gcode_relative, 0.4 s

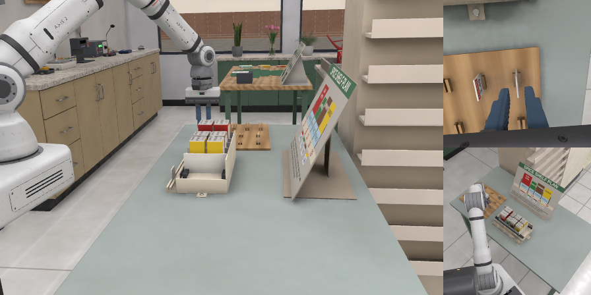R 583 -322 77, 0 0 -100, -18 98 0, 18. Base. Camera -710 -741 418, 92 26 -30, 26 -97 -2

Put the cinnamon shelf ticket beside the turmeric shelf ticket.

G91 G1 X0.3 Y0.0 Z-5.4
